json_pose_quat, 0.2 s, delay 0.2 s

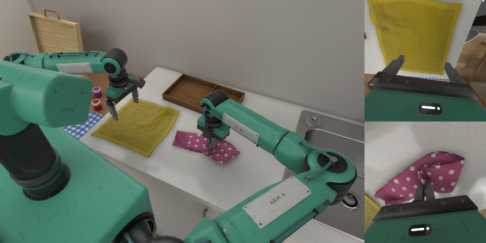R 553 -62 28, -1 0 -100, -6 -100 0, 6. L 451 277 116, -1 0 -100, -100 -7 1, 110. Base. Camera 14 -345 757, 56 44 -71, 59 -80 -3
{"right": {"position": [0.553, -0.062, 0.028], "rotation": [0.002, 0.999, -0.032, -0.003], "gripper": 0.006}, "left": {"position": [0.451, 0.277, 0.116], "rotation": [0.004, 0.731, -0.682, -0.005], "gripper": 0.110}, "base": [0.000, 0.000, 0.000]}

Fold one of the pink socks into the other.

{"right": {"position": [0.553, -0.062, 0.027], "rotation": [0.002, 1.000, -0.031, -0.003], "gripper": 0.005}, "left": {"position": [0.452, 0.277, 0.116]}}
